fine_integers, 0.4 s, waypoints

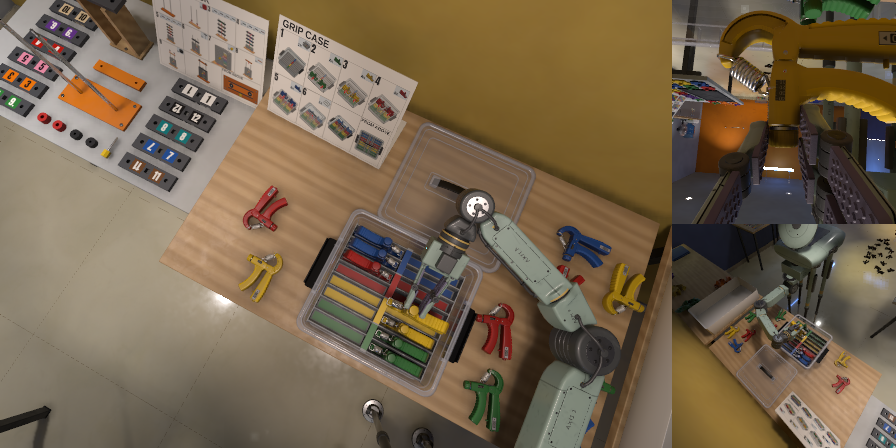R 510 329 260, -91 1 -42, 2 -100 -7, 22. Base. Camera 404 473 1090, 22 12 -97, 47 -88 0
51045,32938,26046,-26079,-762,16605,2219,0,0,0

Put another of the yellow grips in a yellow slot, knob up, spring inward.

51075,32956,26053,-26076,-751,16624,1333,-4,-2188,0
